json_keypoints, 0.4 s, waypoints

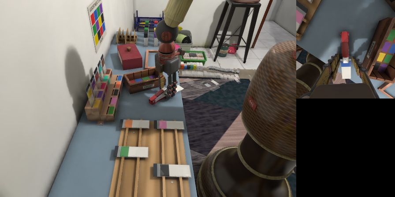R 522 -128 24, -6 -4 -100, 63 -78 -1, 47. Camera 611 536 553, -1 -76 -65, -100 1 0
{"arm": {"points": [530.2, -123.3, 144.1, 501.3, -102.6, 24.7, 543.6, -154.4, 24.2]}}

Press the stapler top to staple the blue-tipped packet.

{"arm": {"points": [529.9, -123.4, 150.1, 501.3, -102.4, 30.7, 543.7, -154.6, 30.3]}}
